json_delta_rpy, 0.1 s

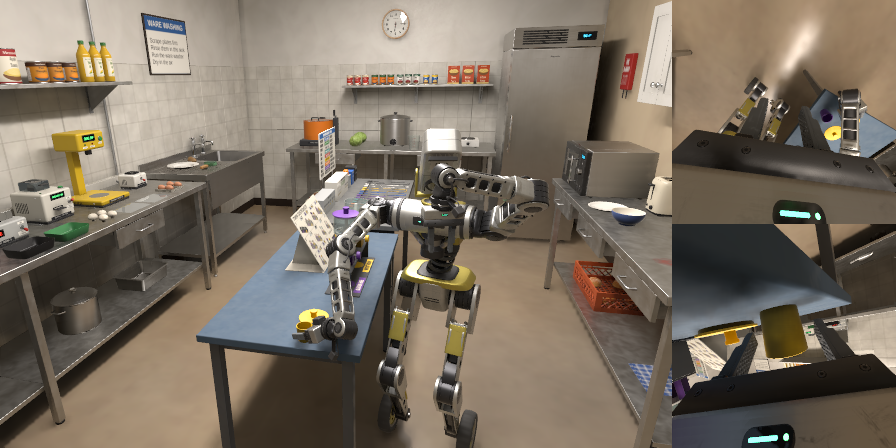R 486 -312 36, -24 -88 -41, 96 -27 0, 80. L 440 129 402, -1 0 -100, 49 -87 0, 44. Base. Camera 1619 418 875, -84 -44 -32, -46 89 -2

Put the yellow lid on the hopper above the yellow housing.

{"right": {"position": {"x": 0.7, "y": 0.5, "z": -0.1}, "grip": 0.36}}
